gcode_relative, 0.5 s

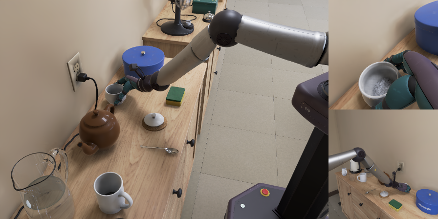R 516 -629 40, 73 -25 -63, -33 -95 0, 96, tips 15 -13 123, 21 104 125, 4 106 125, -12 107 122, -27 102 103. Camera 821 297 750, -39 -66 -64, -86 50 0

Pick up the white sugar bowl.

G91 G1 X0.5 Y-0.2 Z-0.8 A0.0 B0.0 C0.0 S87.9
M100 (thumb) 0.0 10.2 0.7
M100 (index) 0.3 -2.4 0.6
M100 (middle) 0.1 -4.7 0.1
M100 (ring) 0.0 -5.2 0.1
M100 (little) 0.5 -6.5 2.6
